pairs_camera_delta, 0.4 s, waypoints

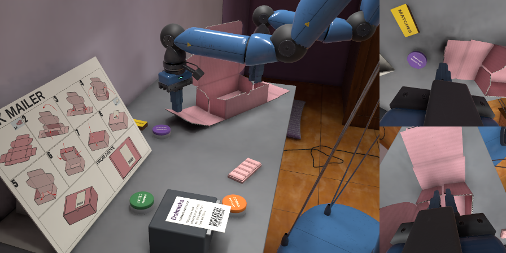R 242 -178 1393, -5 89 45, 66 37 -66, 16. L -40 -60 1177, 3 86 51, 75 -35 56, 0. Base. Camera 575, 1 -88 -47

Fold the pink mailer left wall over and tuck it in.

R: position x=+3 y=+11 z=+4 rotation rx=-0.1 ry=+0.4 rz=-0.8 grip=+2 | L: position x=-16 y=+43 z=+9 rotation rx=+3.0 ry=+1.8 rz=-3.4 | base forward=+0 left=+0 turn_left=+0.0
